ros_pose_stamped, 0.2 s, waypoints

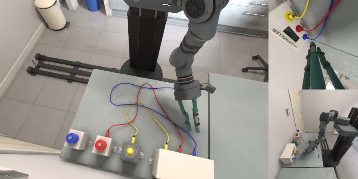R 596 330 85, 73 41 -54, -47 -27 -84, 26. Base. Camera 769 105 722, -41 -9 -91, -22 97 0
pose: {position: {x: 0.5965, y: 0.3295, z: 0.0852}, orientation: {x: -0.760, y: 0.440, z: -0.244, w: 0.412}}
gripper: {position: 0.0262}
base: {forward: 0.0000, left: 0.0000, turn_left: 0.000}

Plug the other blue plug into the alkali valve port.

pose: {position: {x: 0.5724, y: 0.3224, z: 0.0840}, orientation: {x: -0.794, y: 0.376, z: -0.209, w: 0.431}}
